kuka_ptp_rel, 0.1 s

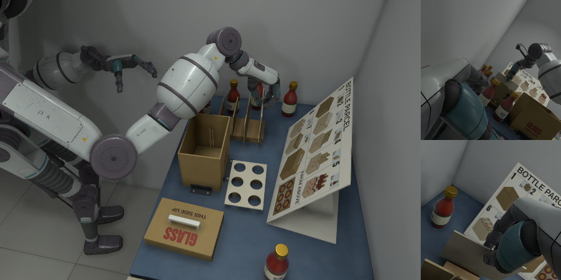R joints 57 25 -33 92 10 -91 49, 834 -215 160, 7 -3 -100, 91 -40 7, 0, tips 21 48 153, 30 66 155, 6 68 154. L joints -19 5 0 138 66 -38 11, 407 46 145, 29 -91 -28, -94 -23 -24, 119, tips 21 13 152, 30 -130 154, 6 -130 154. Torso joints 539. Camera 528 -943 776, 11 69 -72, 98 -20 -3

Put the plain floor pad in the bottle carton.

R: PTP_REL {A1 0.17, A2 1.32, A3 1.16, A4 2.08, A5 1.26, A6 -1.77, A7 -0.75}
L: PTP_REL {A1 0.02, A2 0.04, A3 0.04, A4 -0.04, A5 0.08, A6 0.01, A7 0.00}
